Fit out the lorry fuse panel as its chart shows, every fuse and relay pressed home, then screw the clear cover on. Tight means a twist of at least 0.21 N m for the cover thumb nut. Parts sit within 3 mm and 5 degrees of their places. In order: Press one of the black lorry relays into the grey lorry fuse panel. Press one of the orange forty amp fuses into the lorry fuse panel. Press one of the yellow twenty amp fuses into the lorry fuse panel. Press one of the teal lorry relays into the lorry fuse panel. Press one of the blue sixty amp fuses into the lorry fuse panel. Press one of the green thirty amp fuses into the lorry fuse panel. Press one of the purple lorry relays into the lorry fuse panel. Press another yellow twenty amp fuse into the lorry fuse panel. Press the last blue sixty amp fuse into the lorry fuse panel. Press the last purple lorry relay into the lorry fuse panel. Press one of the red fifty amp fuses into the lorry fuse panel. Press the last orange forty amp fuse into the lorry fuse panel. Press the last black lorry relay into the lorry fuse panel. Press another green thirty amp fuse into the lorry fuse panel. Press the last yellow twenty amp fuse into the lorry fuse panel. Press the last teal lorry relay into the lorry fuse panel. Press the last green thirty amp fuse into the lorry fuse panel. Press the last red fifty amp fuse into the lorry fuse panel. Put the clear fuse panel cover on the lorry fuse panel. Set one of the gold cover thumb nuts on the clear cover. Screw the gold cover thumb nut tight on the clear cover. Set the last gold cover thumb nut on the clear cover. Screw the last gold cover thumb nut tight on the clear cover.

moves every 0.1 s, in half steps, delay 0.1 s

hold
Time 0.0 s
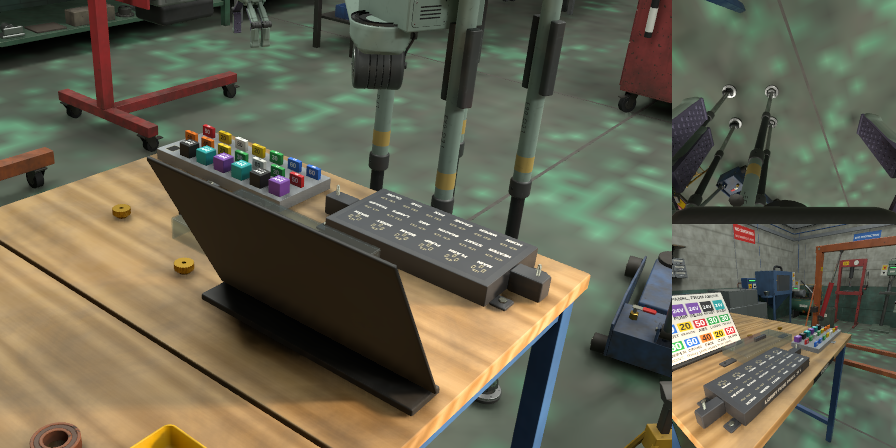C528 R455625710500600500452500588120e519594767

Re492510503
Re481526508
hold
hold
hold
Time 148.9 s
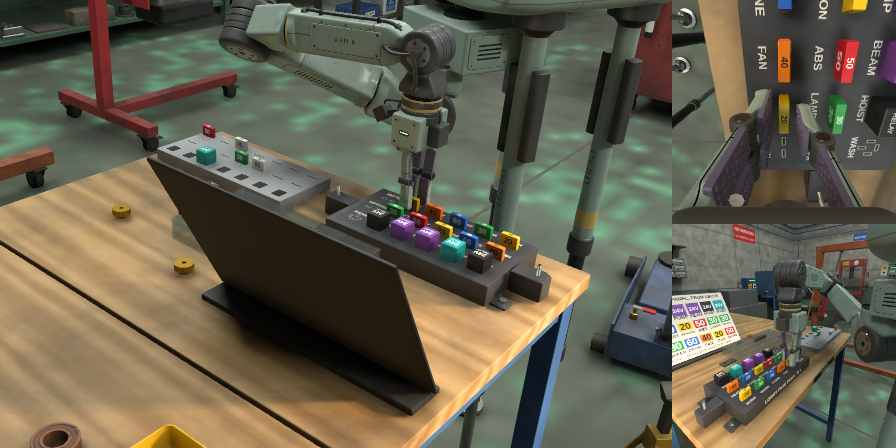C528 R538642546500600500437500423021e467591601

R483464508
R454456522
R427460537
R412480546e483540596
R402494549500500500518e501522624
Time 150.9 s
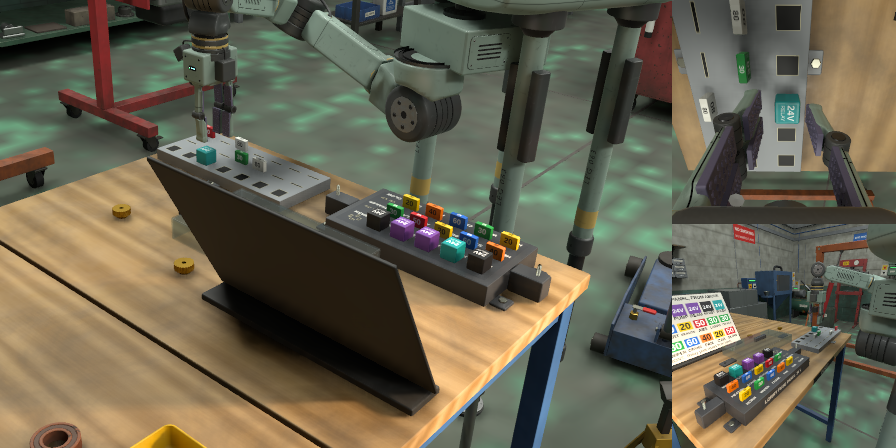C528 R449635591501600500437500423039e485598670

R494520503
R498510498
hold
hold
hold
R502520500
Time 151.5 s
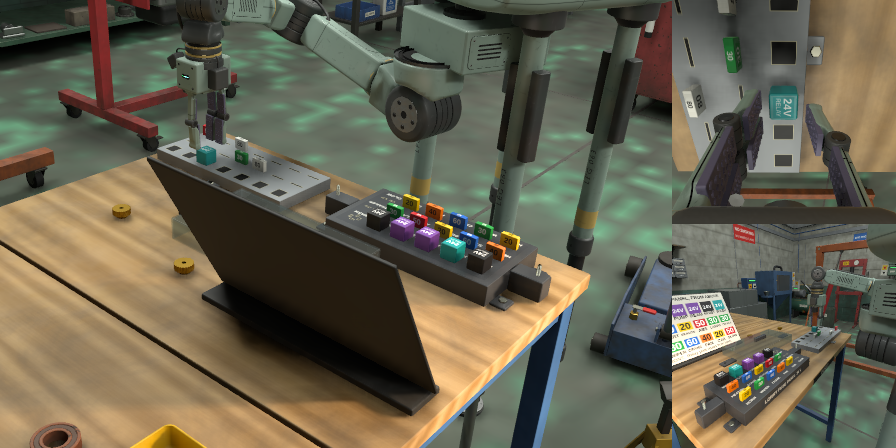C528 R447638592500600500437500423039e484601670

R502540500
R500538500e501516508
R500524500e503506506
R500510500
R500504500
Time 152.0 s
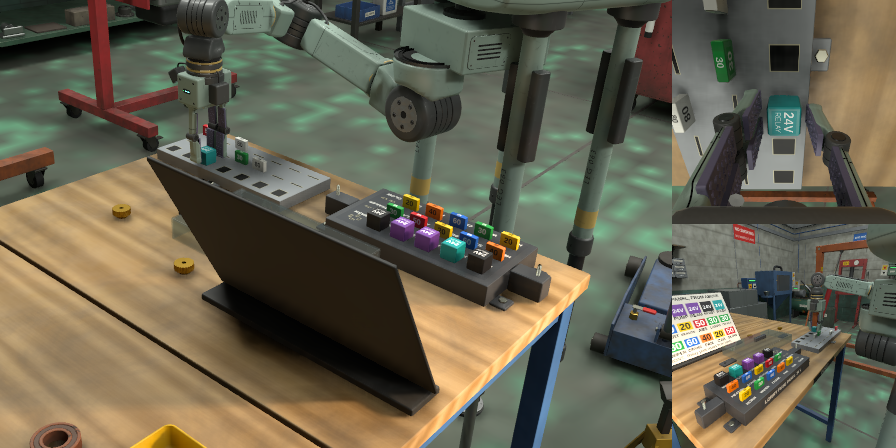C528 R447646592500600500437500423039e484604672

hold
R500500500500502500461
hold
hold
hold
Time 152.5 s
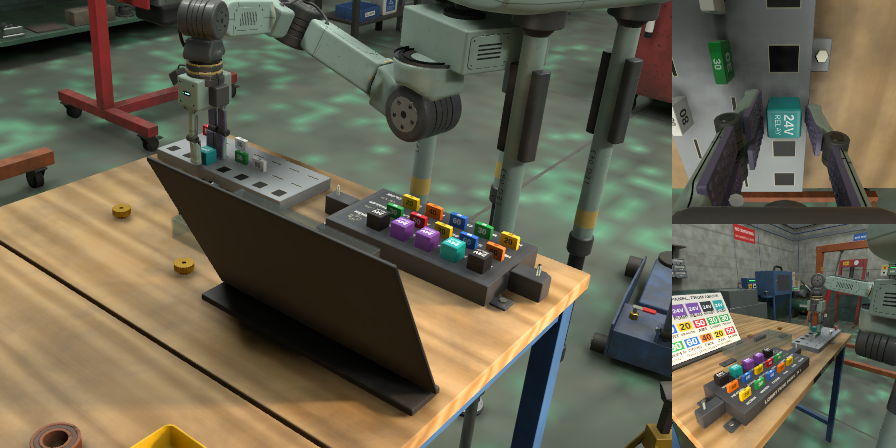C528 R447646591500600500436500423032e484604672

hold
hold
hold
hold
hold
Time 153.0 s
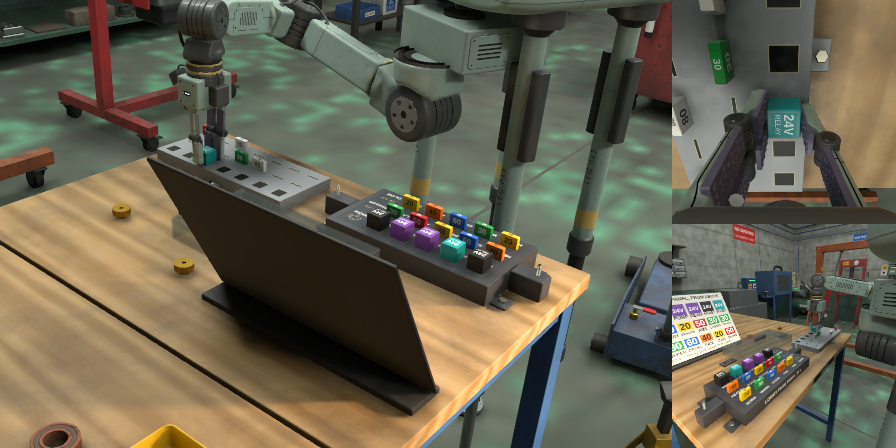C528 R447646591500600500436500423027e484604672

hold
R500492500
R500478500
R506456495
R515434487e503462486
